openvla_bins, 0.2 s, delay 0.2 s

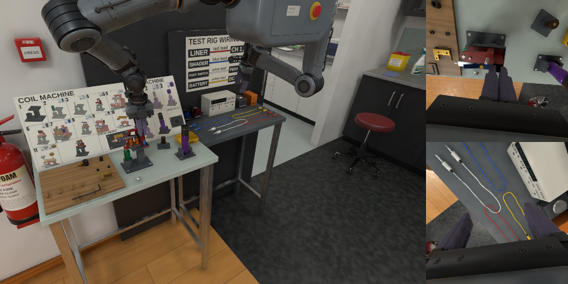R 146 -303 1343, -21 77 60, -17 -63 76, 94. L -283 -42 987, -5 85 52, 87 -22 44, 7. Base. Camera 1523, 5 -86 -51

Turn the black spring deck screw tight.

128 128 128 128 128 128 255 128 128 128 128 128 128 0 128 128 128
